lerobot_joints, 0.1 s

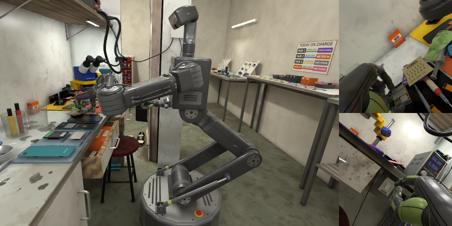R joints -64 40 27 109 23 27 23, 283 -448 636, 71 5 -70, 70 5 71, 0, tips 33 78 95, 29 110 121, 6 40 64, -10 38 59, -22 38 54. L joints 74 28 -81 107 28 -80 77, 545 34 766, 23 -5 -97, -97 7 -23, 21, tips 17 -21 107, 17 -70 108, 6 -45 65, -10 -42 58, -22 -41 52. Torso joints 228. Base. Camera 168 978 1071, -7 -95 -30, -100 5 5
{"right_j1.pos": -63.9, "right_j2.pos": 40.3, "right_j3.pos": 26.6, "right_j4.pos": 109.1, "right_j5.pos": 23.3, "right_j6.pos": 26.5, "right_j7.pos": 23.1, "right_grip.pos": 0, "right_thumb_x.pos": 33.0, "right_thumb_y.pos": 78.1, "right_thumb_z.pos": 94.7, "right_index_x.pos": 28.6, "right_index_y.pos": 109.9, "right_index_z.pos": 121.3, "right_middle_x.pos": 5.5, "right_middle_y.pos": 40.1, "right_middle_z.pos": 64.1, "right_ring_x.pos": -10.0, "right_ring_y.pos": 37.8, "right_ring_z.pos": 58.5, "right_little_x.pos": -22.1, "right_little_y.pos": 37.6, "right_little_z.pos": 54.3, "left_j1.pos": 74.0, "left_j2.pos": 27.6, "left_j3.pos": -81.3, "left_j4.pos": 107.2, "left_j5.pos": 28.4, "left_j6.pos": -79.6, "left_j7.pos": 76.6, "left_grip.pos": 22, "left_thumb_x.pos": 17.0, "left_thumb_y.pos": -21.3, "left_thumb_z.pos": 106.7, "left_index_x.pos": 17.2, "left_index_y.pos": -70.5, "left_index_z.pos": 107.8, "left_middle_x.pos": 6.4, "left_middle_y.pos": -44.9, "left_middle_z.pos": 64.8, "left_ring_x.pos": -10.3, "left_ring_y.pos": -41.6, "left_ring_z.pos": 57.6, "left_little_x.pos": -21.5, "left_little_y.pos": -41.4, "left_little_z.pos": 52.3, "t1.pos": 227.5, "forward.pos": 0.0, "left.pos": 0.0, "turn_left.pos": 0.0}

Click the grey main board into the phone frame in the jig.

{"right_j1.pos": -64.0, "right_j2.pos": 40.3, "right_j3.pos": 26.7, "right_j4.pos": 109.2, "right_j5.pos": 23.3, "right_j6.pos": 26.5, "right_j7.pos": 23.1, "right_grip.pos": 0, "right_thumb_x.pos": 33.2, "right_thumb_y.pos": 77.6, "right_thumb_z.pos": 94.8, "right_index_x.pos": 29.1, "right_index_y.pos": 109.8, "right_index_z.pos": 121.6, "right_middle_x.pos": 5.5, "right_middle_y.pos": 39.7, "right_middle_z.pos": 64.6, "right_ring_x.pos": -10.1, "right_ring_y.pos": 37.8, "right_ring_z.pos": 58.4, "right_little_x.pos": -21.9, "right_little_y.pos": 37.5, "right_little_z.pos": 54.2, "left_j1.pos": 74.3, "left_j2.pos": 32.6, "left_j3.pos": -80.4, "left_j4.pos": 105.5, "left_j5.pos": 33.5, "left_j6.pos": -76.7, "left_j7.pos": 74.5, "left_grip.pos": 6, "left_thumb_x.pos": 16.6, "left_thumb_y.pos": -24.4, "left_thumb_z.pos": 105.3, "left_index_x.pos": 17.9, "left_index_y.pos": -65.1, "left_index_z.pos": 106.1, "left_middle_x.pos": 6.4, "left_middle_y.pos": -45.0, "left_middle_z.pos": 64.8, "left_ring_x.pos": -9.6, "left_ring_y.pos": -41.2, "left_ring_z.pos": 58.2, "left_little_x.pos": -21.0, "left_little_y.pos": -40.8, "left_little_z.pos": 52.4, "t1.pos": 226.9, "forward.pos": 0.0, "left.pos": 0.0, "turn_left.pos": 0.0}
